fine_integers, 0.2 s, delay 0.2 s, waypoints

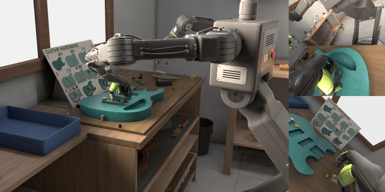R 483 -176 184, 0 0 -100, 96 28 0, 27, tips 15 26 124, 24 68 125, 6 68 125, -10 40 66, -21 39 60. L 462 197 69, 0 0 -100, 50 87 0, 6, tips 18 -32 106, 19 -61 108, 6 -45 62, -10 -43 56, -22 -42 51. Base. Camera -333 1240 496, 52 -80 -29, -84 -55 1
48292,-17645,18443,-18794,-25174,2,2739,1483,2575,12436,2374,6800,12497,591,6827,12494,-978,4037,6616,-2098,3866,5980,46219,19711,6856,8083,30312,-32,610,1785,-3198,10627,1882,-6111,10784,624,-4505,6243,-1004,-4350,5570,-2204,-4198,5106,0,0,0

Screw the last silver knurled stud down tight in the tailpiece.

48266,-17724,18469,-18933,-25013,-38,2835,1498,2581,12438,2372,6835,12497,589,6832,12491,-986,4016,6541,-2069,3858,5978,46031,19575,6848,17877,25808,-7,0,1839,-3805,10296,1907,-5368,10451,624,-4507,6235,-1015,-4375,5543,-2167,-4203,5122,1,-1,-9
